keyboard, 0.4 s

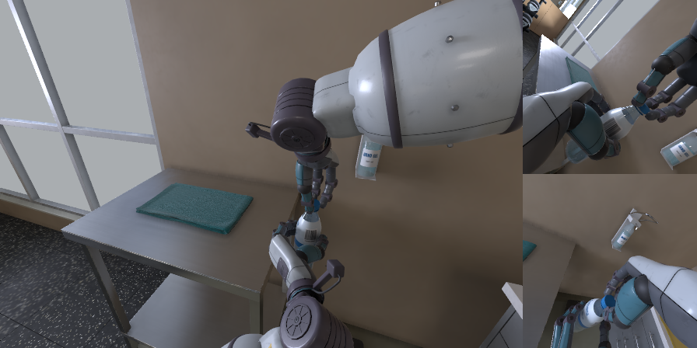R 123 290 450, 3 100 2, 65 -3 76, 20, tips 18 35 152, 32 77 154, 5 74 154. L 115 386 448, 57 18 80, 82 0 -58, 53, tips 21 -21 153, 30 -93 154, 6 -95 155. Camera 564, 0 44 90, 100 0 0

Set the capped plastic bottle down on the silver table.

R> z2 thumb -13 -32 11 index 2 20 7 middle -1 13 5 L> x15
